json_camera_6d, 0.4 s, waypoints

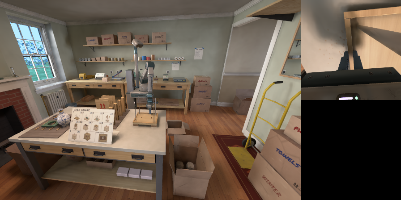R -2 158 1443, 1 94 35, -14 35 -93, 12. Base. Camera 725, -2 -93 -36
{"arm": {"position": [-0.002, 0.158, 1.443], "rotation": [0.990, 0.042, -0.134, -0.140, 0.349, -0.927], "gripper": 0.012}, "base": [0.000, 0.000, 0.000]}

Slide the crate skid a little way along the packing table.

{"arm": {"position": [-0.002, 0.159, 1.443], "rotation": [0.990, 0.042, -0.134, -0.140, 0.350, -0.926], "gripper": 0.034}, "base": [0.000, 0.000, 0.000]}
